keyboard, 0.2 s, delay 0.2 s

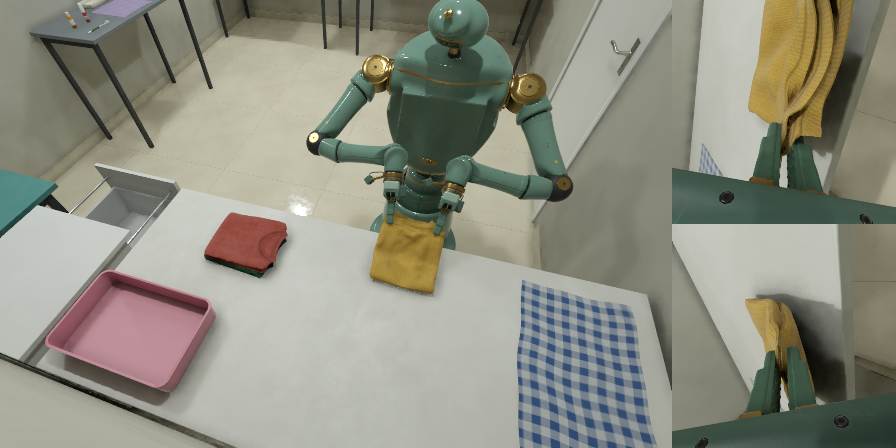R 148 879 716, -9 61 -79, 20 79 58, 8. L 292 879 668, -37 61 -70, 20 79 58, 8. Base. Camera 964, -3 78 63, 100 3 0

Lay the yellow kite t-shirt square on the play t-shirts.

R> a2 r22 s5 i3 l1 x1 L> a2 r21 s5 i3 q1 l1 x3
